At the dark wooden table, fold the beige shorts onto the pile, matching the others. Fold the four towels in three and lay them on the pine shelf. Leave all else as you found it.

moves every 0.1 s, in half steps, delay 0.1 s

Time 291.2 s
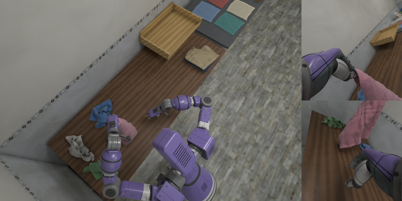C566 R511856372500600500402500479040t515519624i521574625m504575625r488575622e608808384 L449774341491591541518542411000t516462625i521451625m506453625r488453622e448789243

hold
hold
hold
hold
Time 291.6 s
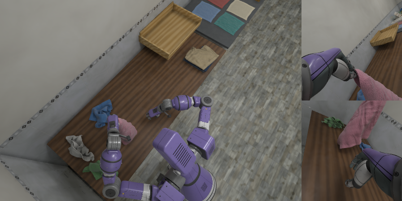C566 R511856372500600500402500479040t515519624i521574625m504575625r488575622e608808384 L449774341491591541518542411000t516462625i521451625m506453625r488453622e448789243

hold
hold
hold
hold
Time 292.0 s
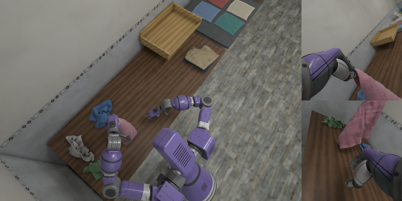C566 R511856372500600500402500479040t515519624i521574625m504575625r488575622e608808384 L449774341491591541518542411000t516462625i521451625m506453625r488453622e448789243

hold
hold
hold
hold
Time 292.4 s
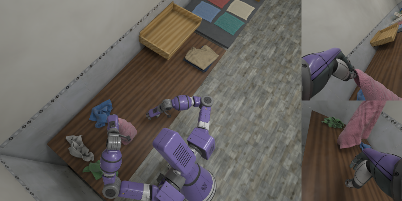C566 R511856372500600500402500479040t515519624i521574625m504575625r488575622e608808384 L449774341491591541518542411000t516462625i521451625m506453625r488453622e448789243

hold
hold
hold
hold
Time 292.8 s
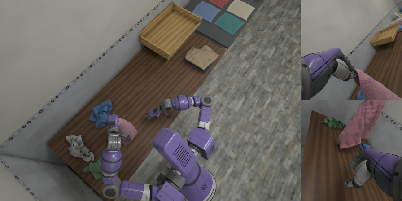C566 R511856372500600500402500479040t515519624i521574625m504575625r488575622e608808384 L449774341491591541518542411000t516462625i521451625m506453625r488453622e448789243

hold
hold
hold
hold
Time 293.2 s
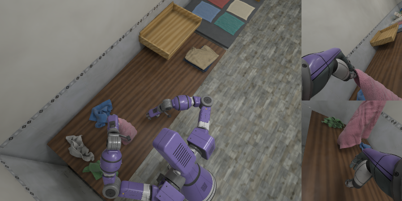C566 R511856372500600500402500479040t515519624i521574625m504575625r488575622e608808384 L449774341491591541518542411000t516462625i521451625m506453625r488453622e448789243

hold
R502484499499502511500 L498484501506488505500
R503468498497504522500 L497468502513476510500
R506464495497504525500 L500460503517472512500
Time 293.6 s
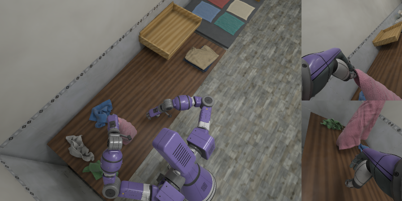C566 R511854372494600500402494480040t515519624i521574625m504575625r488575622e610807384 L448771341486589544523546414000t516462625i521451625m506454625r488453622e448789243

R506464495497506525500 L500462503517472512500
R505464496497506525500 L496464505517472512500
R505464496495506526500 L496462505517472512500e506476511
R505466496496504524500 L498462504515472513500e507472512
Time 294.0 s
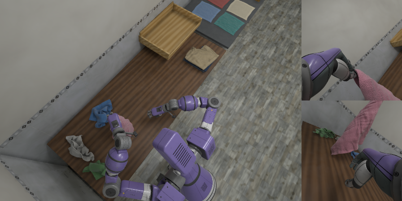C566 R511846371475597498404475485040t515519624i521574625m504575625r488575622e619803380 L447763342468581550535559427000t516462625i521451625m506454625r488453622e449785244

R505464496497504525500 L498462504515472513500
R503466498497506525500 L498464507517474512500
R505468496495506526500 L498464507517472512500
R505466496497504525500 L496462505515472513500
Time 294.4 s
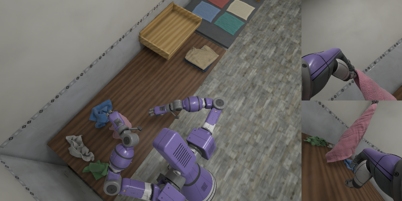C566 R511837370454589497412454490040t515519624i521574625m504575625r488575622e628798375 L445753344448569551543572446000t516462625i521451625m506455624r488453622e451779250

R505466496497506525500 L496462505515472513500
R504466495497506525500 L498462507517472512500
R504468495497504525500 L498464507517472512500t503467484
R502472496497504522500 L496468505514476512500
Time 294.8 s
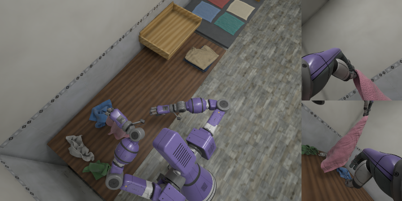C566 R512830369440580497420440494040t515519624i521574625m504575625r488575622e632795372 L444745344434559547545581462000t516462625i521451625m506455624r488453622e453775255

R502474499498504520500 L496472505510478510500
R500478497497502515500 L496478505509482508500
R500488497497500510500 L500488503506490505500
Re505522496 L500496500
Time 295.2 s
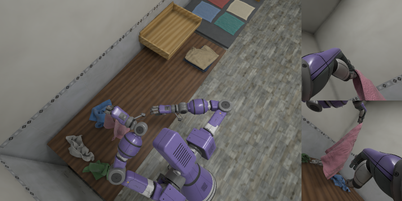C566 R512824369430571498429430498040t515519624i521574625m504575625r488575622e635794370 L443739345424551540544586476000t516462625i521451625m506455624r488453622e457772261

Re505532496
Re502520499
Re502514499
R500500500500500500500
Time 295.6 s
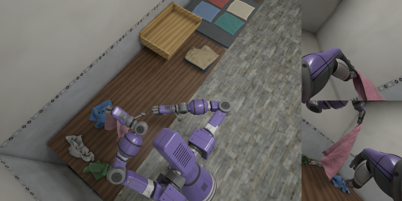C566 R512824368429570498430429498040t515519624i521574625m504575625r488575622e636796369 L443739345423550540544586477000t516462625i521451625m506455624r488453622e457771262

hold
hold
hold
hold
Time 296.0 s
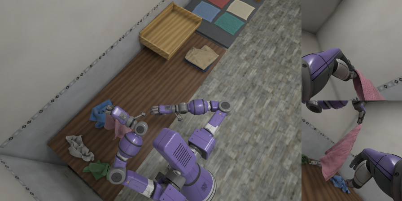C566 R512824368429570498430429498040t515519624i521574625m504575625r488575622e635796369 L443739345423550540544586476000t516462625i521451625m506455624r488453622e457771262

hold
B500498500
B500495500
B501491500
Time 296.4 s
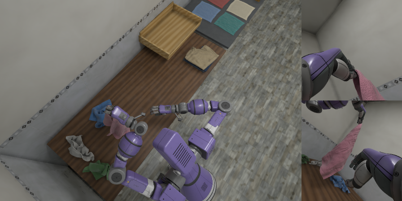C566 R512824369429571498430429498040t515519624i521574625m504575625r488575622e636796370 L444739346424550540544586477000t516462625i521451625m506455624r488453622e458771263

B501488500
B501485500
B501482500
B501479500
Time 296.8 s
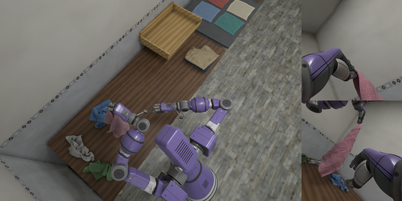C566 R515824374429571498430429498040t515519624i521574625m504575625r488575622e639796374 L447739350424550540544586476000t516462625i521451625m506455624r488453622e460771266

B501475500
B502473500
B502471500
B502469500
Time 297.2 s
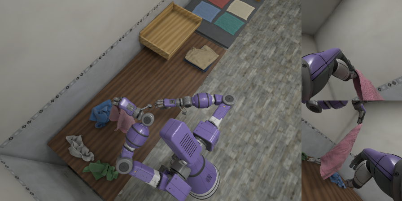C566 R521824383429570498430429498040t515519624i521574625m504575625r488575622e644796382 L453739360424550540544586476000t516462625i521451625m506455624r488453622e466771275

B502467500
B502466501
B502464501
B502463500
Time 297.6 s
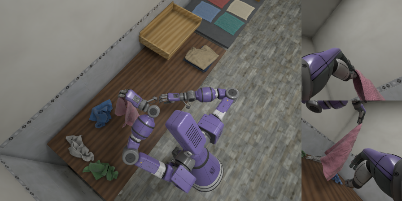C566 R531824397429571497430429497040t515519624i521574625m504575625r488575622e655796398 L463739373423550540544586477000t516462625i521451625m506455624r488453622e477771290

B502463500
B503461500
B503462500
B502462500
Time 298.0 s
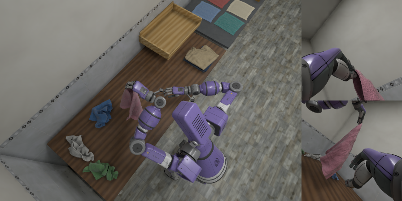C566 R540824411429570497430429498040t515519624i521574625m504575625r488575622e664796412 L472739388423550540544586476000t516462625i521451625m506455624r488453622e486771304

B502462500
B502464500
B502464500
B502465500
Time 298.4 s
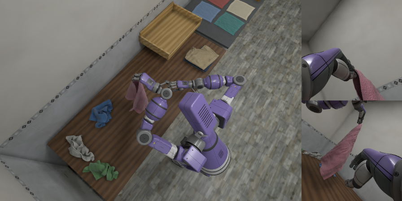C566 R549824423429570497430429498040t515519624i521574625m504575625r488575622e671796422 L480739399423550540544586477000t516462625i521451625m506455624r488453622e493771314

B502468500
B502470500
B502472500
B502474501
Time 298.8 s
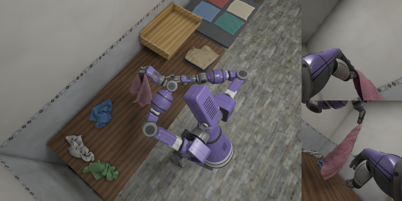C566 R557824435429570497430429498040t515519624i521574625m504575625r488575622e680796434 L489739411423550540544586476000t516462625i521451625m506455624r488453622e502771327

B501476501
B501479500
B501483500
B501486500
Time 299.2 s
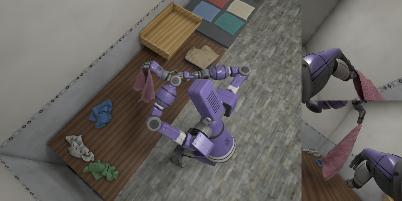C566 R563824443429570497430429497040t515519624i521574625m504575625r488575622e686796443 L494739420423550540544586476000t516462625i521451625m506455624r488453622e508771335

B501489500
B501492500
B500495500
hold
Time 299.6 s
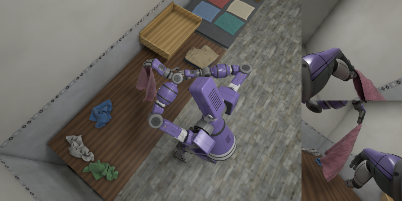C566 R565824447429570497430429497040t515519624i521574625m504575625r488575622e689796448 L497739424423550540544586477000t516462625i521451625m506455624r488453622e510771340

hold
hold
hold
hold
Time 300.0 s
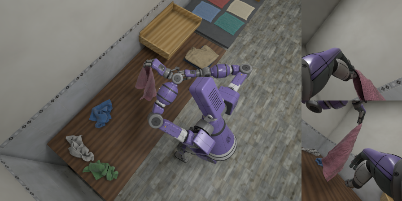C566 R565824447429570497430429497040t515519624i521574625m504575625r488575622e689796448 L497739423423550540544586477000t516462625i521451625m506455624r488453622e511771340

hold
hold
hold
hold
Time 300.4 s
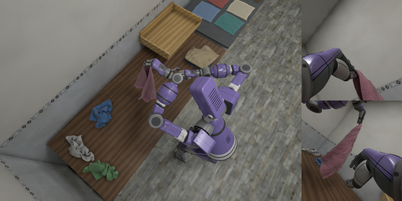C566 R565824447429570497430429497040t515519624i521574625m504575625r488575622e689796448 L497739423423550540544586477000t516462625i521451625m506455624r488453622e511771340

hold
hold
hold
hold
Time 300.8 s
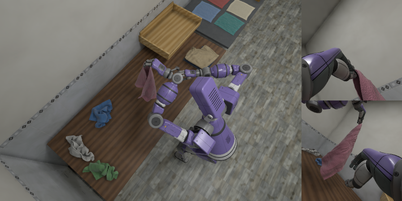C566 R565824447429570497430429497040t515519624i521574625m504575625r488575622e689796448 L497739423423550540544586477000t516462625i521451625m506455624r488453622e511771340

hold
hold
hold
hold
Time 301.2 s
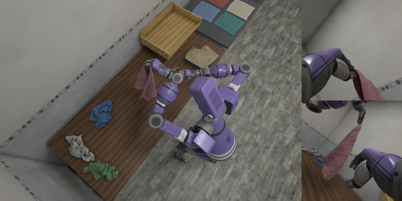C566 R565824447429570497430429497040t515519624i521574625m504575625r488575622e689796448 L497739423423550540544586477000t516462625i521451625m506455624r488453622e511771340

hold
hold
hold
hold
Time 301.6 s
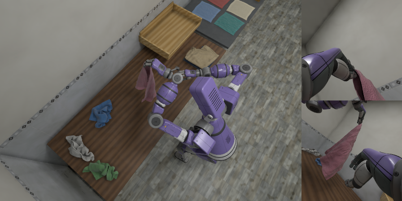C566 R565824447429570497430429497040t515519624i521574625m504575625r488575622e689796448 L497739423423550540544586477000t516462625i521451625m506455624r488453622e511771340

hold
hold
hold
hold
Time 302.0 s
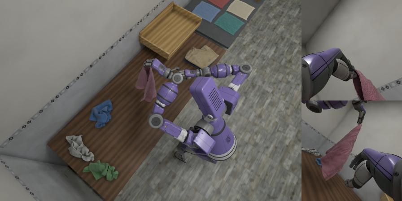C566 R565824447429570497430429497040t515519624i521574625m504575625r488575622e689796448 L497739423423550540544586477000t516462625i521451625m506455624r488453622e511771340

hold
hold
hold
hold
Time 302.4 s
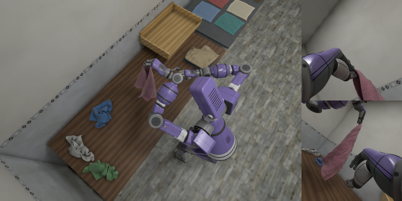C566 R565824447429570497430429497040t515519624i521574625m504575625r488575622e689796448 L497739423423550540544586477000t516462625i521451625m506455624r488453622e511771340

hold
hold
hold
hold
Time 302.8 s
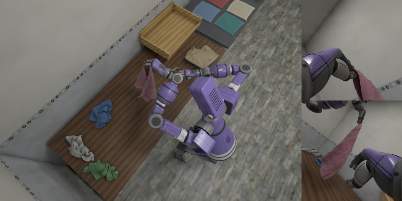C566 R565824447429570497430429497040t515519624i521574625m504575625r488575622e689796448 L497739423423550540544586477000t516462625i521451625m506455624r488453622e511771340

hold
hold
hold
hold
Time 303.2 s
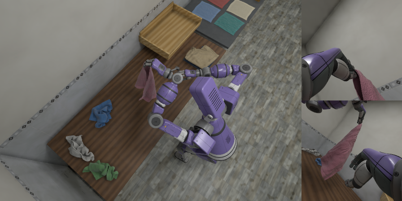C566 R565824447429570497430429497040t515519624i521574625m504575625r488575622e689796448 L497739423423550540544586477000t516462625i521451625m506455624r488453622e511771340

hold
hold
hold
hold
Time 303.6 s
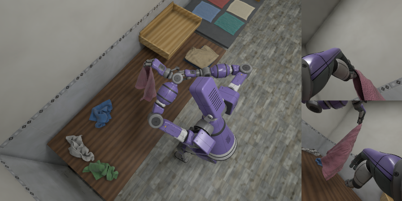C566 R565824447429570497430429497040t515519624i521574625m504575625r488575622e689796448 L497739423423550540544586477000t516462625i521451625m506455624r488453622e511771340

hold
hold
hold
hold
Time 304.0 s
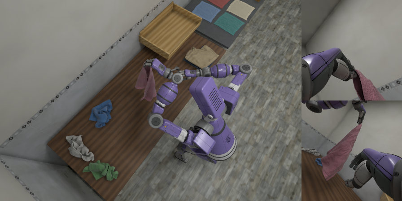C566 R565824447429570497430429497040t515519624i521574625m504575625r488575622e689796448 L497739423423550540544586477000t516462625i521451625m506455624r488453622e511771340

hold
hold
hold
hold
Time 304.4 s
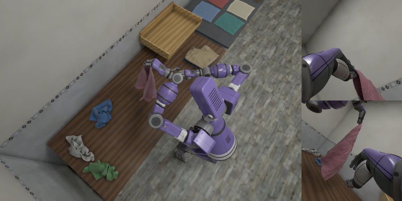C566 R565824447429570497430429497040t515519624i521574625m504575625r488575622e689796448 L497739423423550540544586477000t516462625i521451625m506455624r488453622e511771340

hold
hold
hold
hold
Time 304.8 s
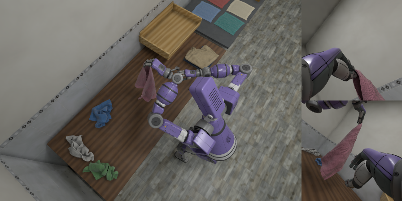C566 R565824447429570497430429497040t515519624i521574625m504575625r488575622e689796448 L497739423423550540544586477000t516462625i521451625m506455624r488453622e511771340

hold
hold
hold
hold
